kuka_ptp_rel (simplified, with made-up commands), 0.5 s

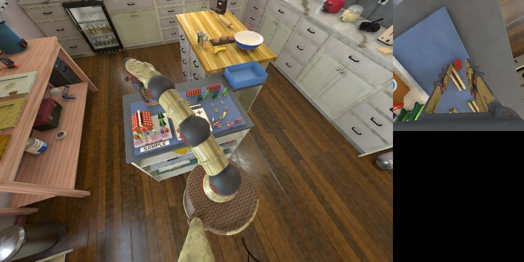R joints 0 58 11 41 0 70 136, 855 6 71, 0 -1 -100, 70 -72 1, 36. Torso joints 221. Base. Camera 35 151 836, 39 -31 -87, -62 -79 1

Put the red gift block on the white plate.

PTP_REL {A1 0.02, A2 0.96, A3 0.43, A4 -0.15, A5 0.13, A6 -1.14, A7 -0.10}
GRIP(0.6)
